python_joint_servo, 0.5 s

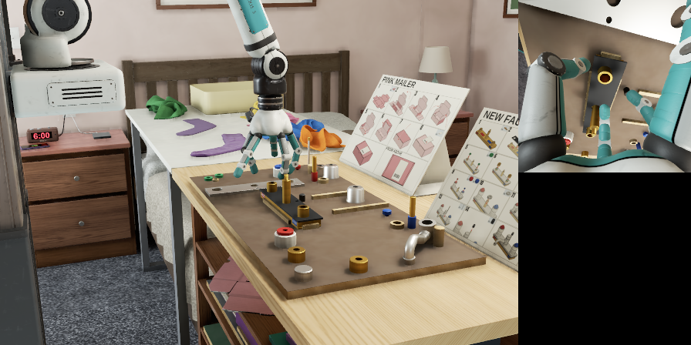R joints -4 43 115 -1 23 49, 519 30 91, 0 -1 -100, 72 -70 0, 71, tips 0 -44 147, 113 -37 129, 26 35 147, -26 35 147, -113 -37 129. Torso joints 836. Base. Camera 5 -1262 457, 34 90 -26, 93 -36 -2
arm.servo_j([-0.069, 0.743, 2.001, -0.024, 0.402, 0.862])
arm.gripper.move(0.071)
arm.move_thumb(0.000, -0.044, 0.147)
arm.move_index(0.113, -0.037, 0.129)
arm.move_middle(0.026, 0.035, 0.147)
arm.move_ring(-0.026, 0.035, 0.147)
arm.move_little(-0.113, -0.037, 0.129)
torso.move(0.836)
base.move(0.000, 0.000, 0.000)

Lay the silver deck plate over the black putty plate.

arm.servo_j([-0.178, 0.734, 1.997, -0.007, 0.414, 1.323])
arm.move_thumb(0.000, -0.043, 0.147)
arm.move_middle(0.025, 0.035, 0.147)
